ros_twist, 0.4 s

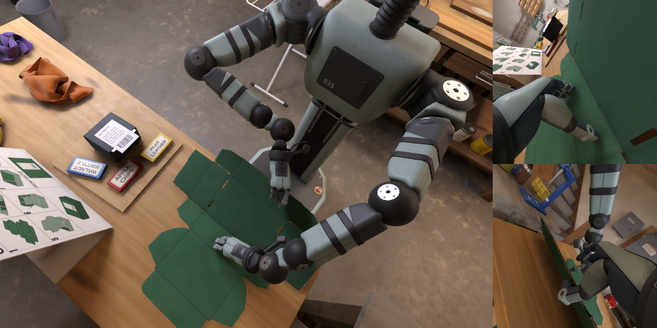R 421 52 115, 36 26 -90, 71 55 44, 28, tips 13 11 90, 13 67 91, 5 37 62, -9 34 56. L 599 40 13, 2 -4 -100, -16 99 -4, 81, tips 11 11 103, 18 -89 104, 3 -90 106, -11 -90 102. Base. Camera 710 68 805, -41 -21 -89, -63 77 11

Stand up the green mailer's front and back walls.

right_twist: {linear: {x: 0.112, y: 0.000, z: 0.117}, angular: {x: -0.03, y: 0.04, z: 0.08}}
right_gripper: {position: 0.027}
right_thumb: {thumb_x: 0.000, thumb_y: 0.000, thumb_z: 0.000}
right_index: {index_x: 0.000, index_y: 0.000, index_z: 0.000}
right_middle: {middle_x: 0.000, middle_y: 0.000, middle_z: 0.000}
right_ring: {ring_x: 0.000, ring_y: 0.000, ring_z: 0.000}
left_twist: {linear: {x: 0.000, y: 0.000, z: 0.000}, angular: {x: 0.00, y: 0.00, z: 0.00}}
left_gripper: {position: 0.081}
left_thumb: {thumb_x: 0.003, thumb_y: -0.004, thumb_z: 0.001}
left_index: {index_x: 0.000, index_y: 0.000, index_z: 0.000}
left_middle: {middle_x: -0.001, middle_y: -0.001, middle_z: -0.002}
left_ring: {ring_x: 0.000, ring_y: 0.000, ring_z: 0.000}
cmd_vel: {linear: {x: 0.000, y: 0.000}, angular: {z: 0.000}}
